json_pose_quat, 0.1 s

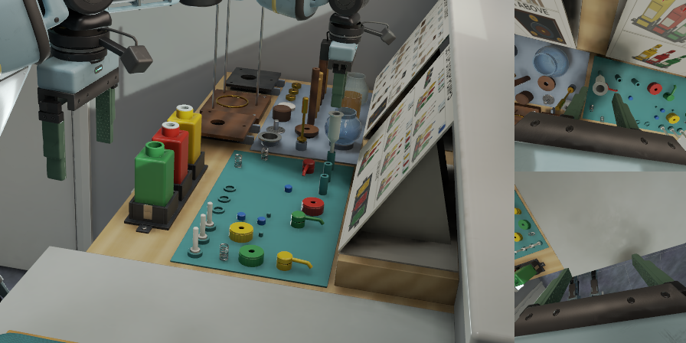R 443 -263 309, 0 -1 -100, 0 -100 1, 110. L 619 476 163, 0 0 -100, 10 -99 0, 46. Base. Camera 887 -1062 717, -24 87 -43, 95 30 6
{"right": {"position": [0.443, -0.263, 0.309], "rotation": [0.003, 1.000, 0.000, 0.000], "gripper": 0.110}, "left": {"position": [0.619, 0.476, 0.163], "rotation": [0.001, 0.999, 0.051, -0.001], "gripper": 0.046}, "base": [0.000, 0.000, 0.000]}

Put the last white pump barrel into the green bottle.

{"right": {"position": [0.443, -0.263, 0.308]}, "left": {"position": [0.620, 0.475, 0.161], "rotation": [0.000, 0.999, 0.051, 0.000]}}
